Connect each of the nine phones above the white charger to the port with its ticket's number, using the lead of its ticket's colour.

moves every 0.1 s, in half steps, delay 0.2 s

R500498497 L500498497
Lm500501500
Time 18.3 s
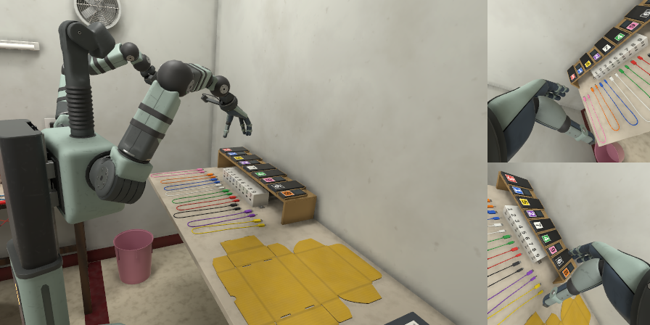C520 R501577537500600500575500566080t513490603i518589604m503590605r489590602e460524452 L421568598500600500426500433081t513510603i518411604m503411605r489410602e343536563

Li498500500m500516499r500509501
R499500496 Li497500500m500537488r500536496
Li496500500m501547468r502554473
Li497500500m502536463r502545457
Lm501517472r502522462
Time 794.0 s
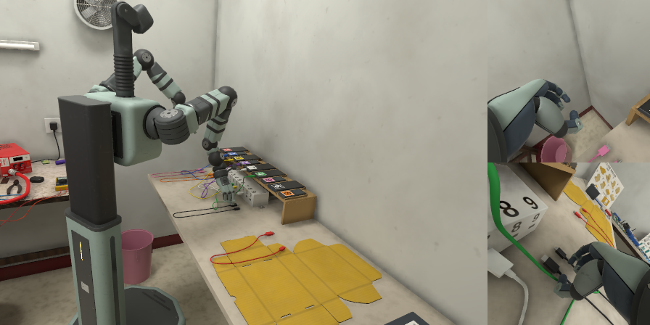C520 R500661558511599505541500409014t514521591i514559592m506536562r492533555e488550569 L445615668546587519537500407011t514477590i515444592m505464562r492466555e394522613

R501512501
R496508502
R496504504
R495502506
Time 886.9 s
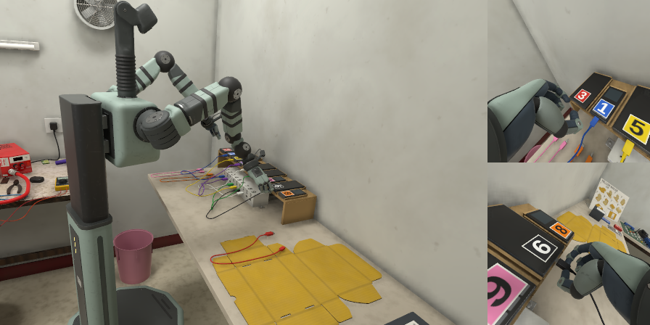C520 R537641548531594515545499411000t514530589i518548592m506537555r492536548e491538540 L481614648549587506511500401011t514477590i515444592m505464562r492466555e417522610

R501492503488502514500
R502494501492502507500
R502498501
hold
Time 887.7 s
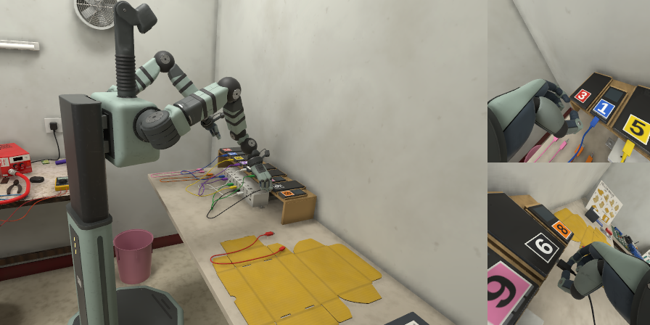C520 R537639548518598505544497410001t513529589i515548592m506538553r492536547e491539542 L481614649549587506511500401011t514477590i515444592m505464562r492466555e417522610

R504498504496508498500t505518489i505481486
R506500505497510496500t505519489i505480486
R507500508497508496500
R510498507497508496500
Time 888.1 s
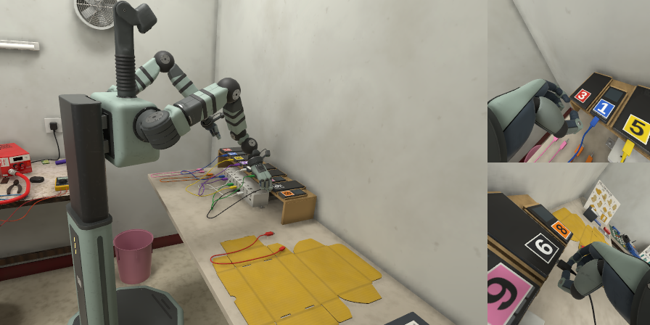C520 R537639548518598503541495409000t513530589i515548591m506538553r492536547e491540543 L481614648549587506511500401011t514477590i515444592m505464562r492466555e417522610

R510498507499508497500
hold
R508500506500502500500
hold
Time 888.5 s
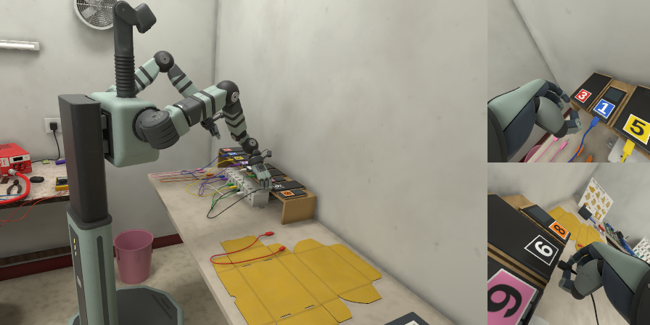C520 R537639548520598500535493406000t512531589i515548592m506538553r492536547e490542545 L481614648550587506511500401011t514477590i515444592m505464562r492466555e417523610

hold
R510498507499502497500t507520489i506478482
R511498510499506497500t507521487i506477480
R513500511499508497500
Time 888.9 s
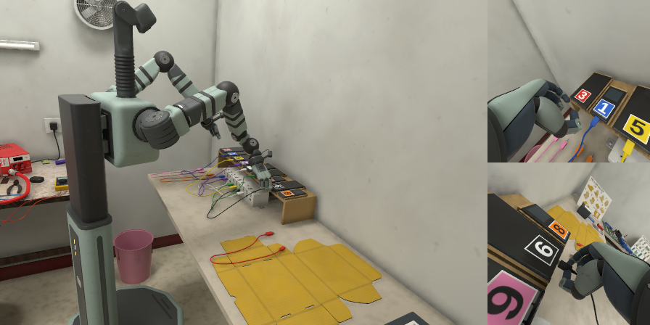C520 R537639548519598499533493406000t512531588i515548592m506538553r492536547e490543545 L481614648549587506511500401011t514477590i515444592m505464562r492466555e417523610

R514500512499508497500
R514500512499508497500t507521486i506476480
R514500512499508497500
R507500508
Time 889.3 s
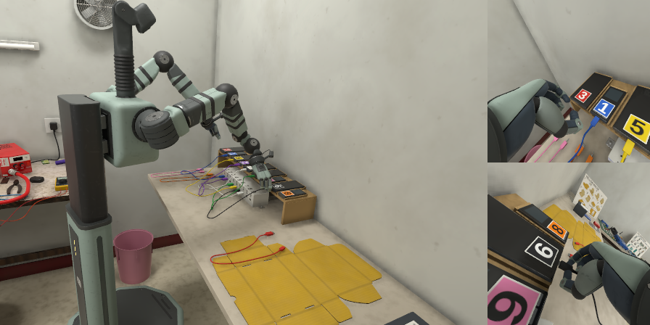C520 R537639549520598497528491405000t511532588i515548592m506538553r492536547e489546547 L481614648550587506511500401011t514477590i515444592m505464562r492466555e417523610

R504496506
hold
hold
R503498504502492501500t506519488i505477482r499501500
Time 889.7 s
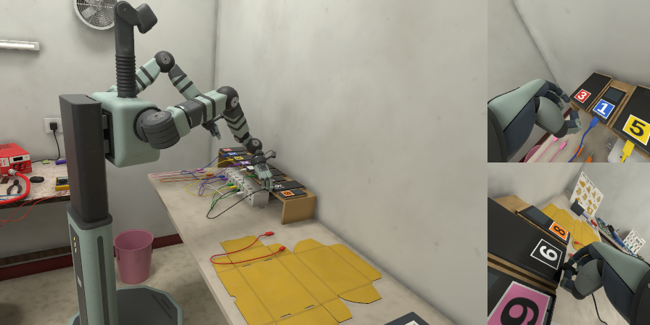C520 R539640550521598495524490403000t511532588i515548592m506538553r492536547e489548548 L481615649549587506511500401011t514477590i515444592m505464562r492466555e417523610

R504498502502486501500t506515491i505480486m500500499r499501499
R502498501503484499500t505511494i504484489
R500500500504482500500t504508497i502487492
R500500500504482502500t503506498i502489494
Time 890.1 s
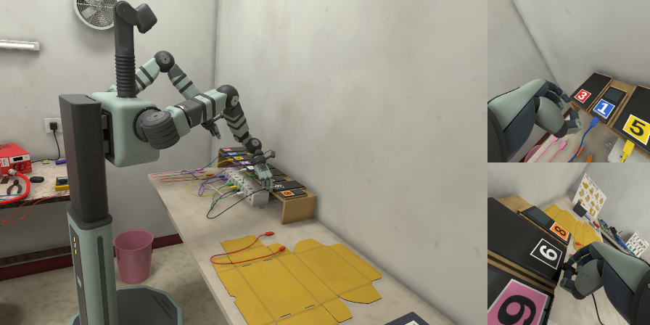C520 R539640549520598497528491405000t511532588i515548592m506538553r491536547e490546547 L481614649549587506511500401011t514477590i515444592m505464562r492466555e417523610

R499498502502484501500t503505498i502490494
R498498504502490501500t502505498i500492495
Rt502505498i501492496
Rt501504499i500493496
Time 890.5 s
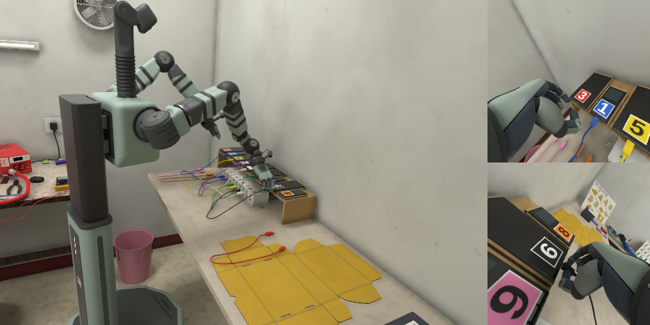C520 R539640549520598501540493408001t513530589i516548593m506538552r491537546e490542545 L481614648549587506511500401011t514477590i515444592m505464562r492466555e417523610

Rr500500501
R499500502t501503499i501495497
R500500500t500501499i500498499r501500500
Rt500500499i500501500r500500499
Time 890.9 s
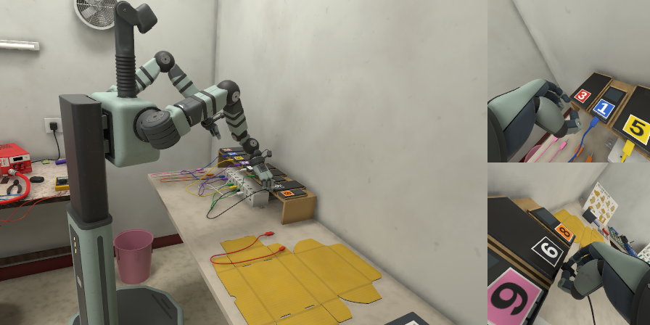C520 R539639549519598502541494409001t513529590i515549593m506538552r491537546e490542544 L481615649549587506511500401011t514477590i515444592m505464562r492466555e417522610

R498498499
Rt500499500
Ri500501499
R496500498501500498500t501497500i500503499
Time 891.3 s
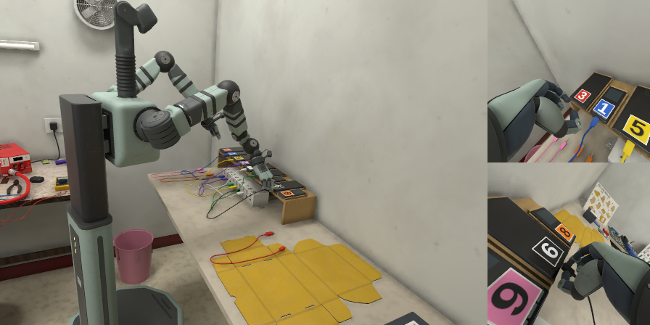C520 R539639549519598502541494409003t513528589i515550593m506538552r491537546e490542544 L481615649549587506511500401011t514477590i515444592m505464562r492466555e417522610

R491500496506498492500t500494501i499507499m500499503r500499503
R486500493511496487500t501495501i499505500m500498506r501497505
R487498491512496486500t501498501i500502500m500498506r501498506
R487498491512496484500m500499506r500498505
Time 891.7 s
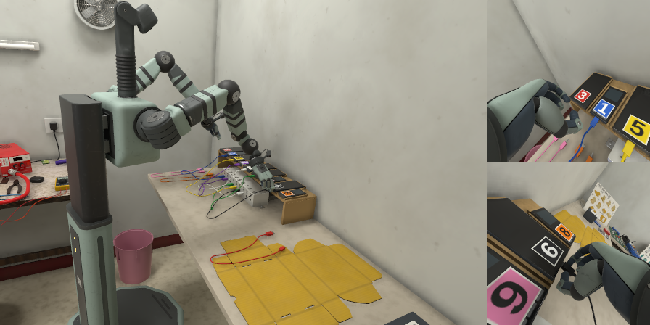C520 R539640549522597504542494409007t513525590i515553592m506538553r491536546e490541544 L481615649549587506511500401011t514477590i515444592m505464562r492466555e417522610

R486500493512496484500m500501505r500500505
R486500493512498484500
R486500493512498484500
R486500493512496486500
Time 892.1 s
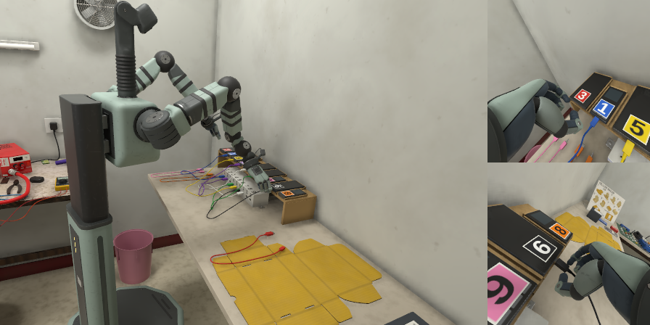C520 R536640548533593514544498410010t514523591i515556592m506536560r491534553e491538542 L481614649549587506511500401011t514477590i515444592m505464562r492466555e417522610

hold
R496498498502500496500
hold
hold
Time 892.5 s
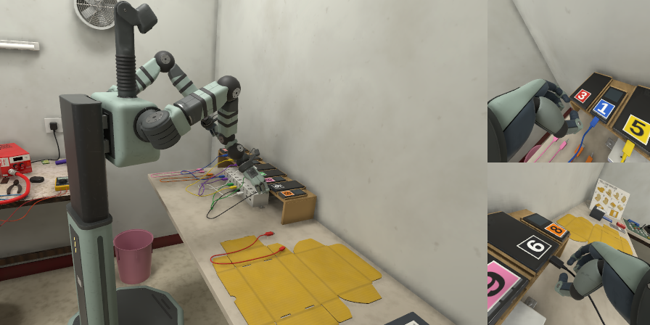C520 R534640547541589521546500411010t514523591i515556592m506537562r492534555e490538541 L481615649549587506511500401011t514477590i515444592m505464562r492466555e417522610

R498498499
R498496499t500501500i500498500
Rt500504500i500494500
R497496501
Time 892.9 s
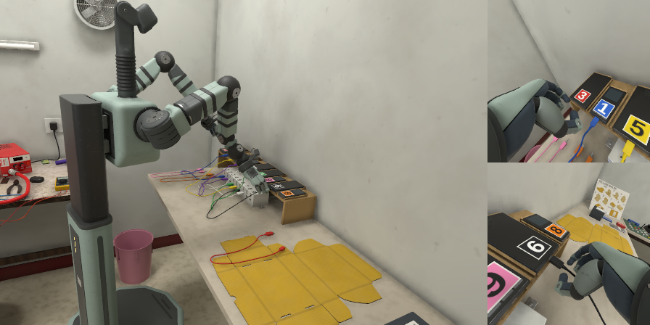C520 R534640547542588521545500411010t514523591i515556592m506537562r492534555e490538542 L481615649549587506511500401011t514477590i515444592m505464562r492466555e417522610

Rt501504500i501494500
hold
Rt500502500
Rt500502500
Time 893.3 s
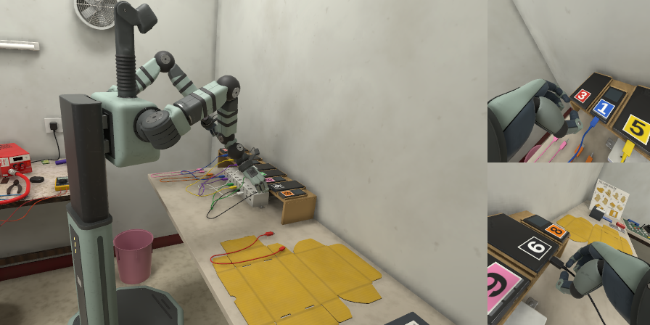C520 R534639547542588521545500411003t514527591i515549592m506537562r492534555e490537542 L481615649549587506511500401011t514477590i515444592m505464562r492466555e417522610

Rt500503500
Rt500501499i500497499
Rt501505497i501494496m500500498r500500498
Rt500501500i500500499m500500501r500499500
Ri500502501m500500501r500500501
